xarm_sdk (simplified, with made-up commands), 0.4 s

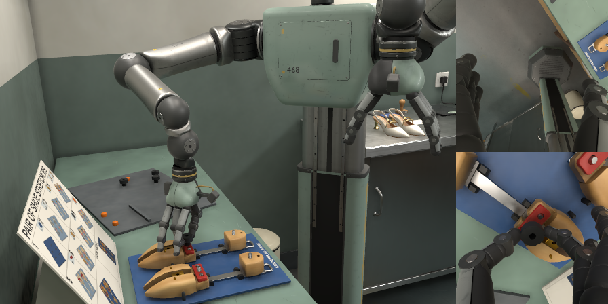R 490 -210 919, 6 0 -100, 100 -1 6, 26, tips 0 -22 144, 23 78 145, 0 21 147, -23 78 145. L 498 256 1207, 0 0 -100, 0 -100 0, 126, tips 0 76 145, 23 -74 147, 0 -74 147, -23 -74 147. Base. Camera 1325 354 1429, -85 -45 -29, -45 89 -4
right.set_servo_cartesian([489.9, -210.4, 919.4, 176.4, -0.2, 89.3])
right.set_gripper_position(176)
right.move_thumb(0.0, -22.4, 144.3)
right.move_index(23.0, 77.7, 144.8)
right.move_middle(0.0, 21.5, 147.2)
right.move_ring(-23.0, 77.9, 144.9)
left.set_servo_cartesian([498.2, 255.9, 1207.3, 180.0, 0.1, 0.0])
left.set_gripper_position(850)
left.move_thumb(0.0, 75.7, 144.9)
left.move_index(23.0, -74.0, 146.6)
left.move_middle(0.0, -74.0, 146.6)
left.move_ring(-23.0, -74.0, 146.6)
base.move(0.0, 0.0, 0.0)

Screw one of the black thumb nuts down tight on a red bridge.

right.set_servo_cartesian([489.7, -210.7, 920.3, 176.1, 0.0, 143.4])
right.set_gripper_position(232)
right.move_thumb(0.0, -28.0, 144.3)
right.move_index(23.0, 79.7, 143.8)
right.move_middle(0.0, 26.3, 146.8)
right.move_ring(-23.0, 79.9, 143.9)
left.set_servo_cartesian([498.3, 255.8, 1207.3, 180.0, 0.1, 0.0])
base.move(0.1, 0.1, 0.0)
